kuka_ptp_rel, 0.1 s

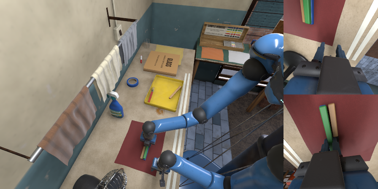R joints -30 26 71 0 -97 -59, 524 37 868, 0 0 -100, 100 -3 0, 15. L joints -5 -4 115 -1 -101 -87, 438 186 897, 17 0 -99, -98 3 -17, 40. Torso joints 736. Base. Camera 449 448 1845, 18 -64 -75, -97 -26 -1

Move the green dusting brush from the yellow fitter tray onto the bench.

R: PTP_REL {A1 0.01, A2 0.03, A3 -0.06, A4 0.00, A5 0.02, A6 -0.01}
R: GRIP(0.1)
